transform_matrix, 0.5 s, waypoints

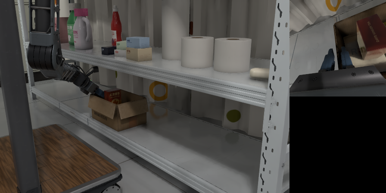R 633 303 231, 78 13 -62, 0 -98 -21, 23. Camera -89 -991 631, 59 76 -28, 78 -62 -2
matrix: 0.630 -0.004 0.777 0.633 -0.167 -0.977 0.130 0.303 0.759 -0.211 -0.616 0.231; gripper: 0.023

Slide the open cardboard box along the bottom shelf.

matrix: 0.627 -0.003 0.779 0.634 -0.168 -0.977 0.131 0.288 0.761 -0.213 -0.613 0.231; gripper: 0.000
